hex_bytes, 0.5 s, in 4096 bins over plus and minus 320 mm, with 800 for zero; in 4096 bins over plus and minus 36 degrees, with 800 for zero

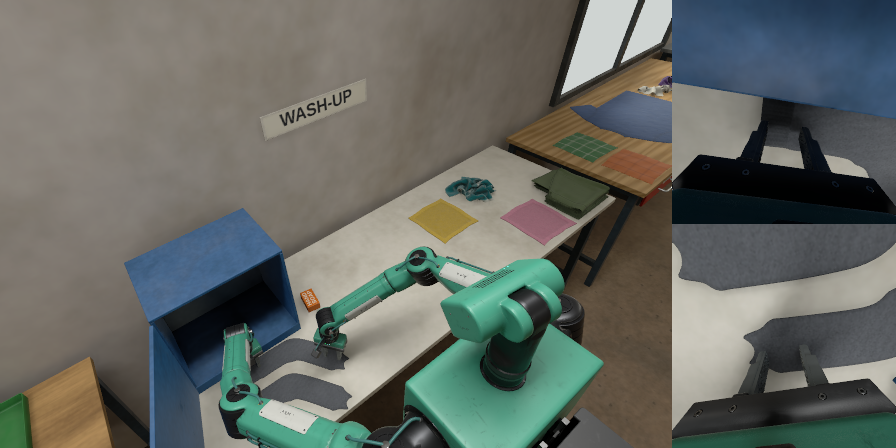R -119 1294 759, -1 100 -1, -95 -1 31, 42. L -417 1294 719, 0 100 0, 82 0 58, 42. Base. Camera 1326, -5 65 75, 100 8 0

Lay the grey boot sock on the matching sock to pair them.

80180386C8008008009D880280386C8008008009D4800800800
